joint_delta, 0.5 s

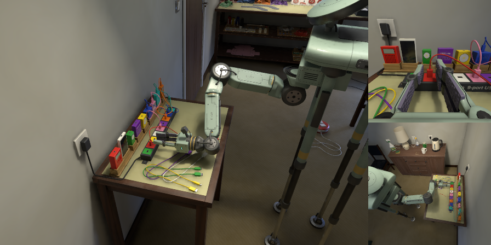R joints -12 102 -121 105 14 -98 -56, 724 447 77, 98 19 -5, 19 -98 0, 28. Torso joints 603. Base. Camera 200 1275 872, 35 -73 -58, -90 -43 0

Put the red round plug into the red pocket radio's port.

R568563666614721524393532 B500500500
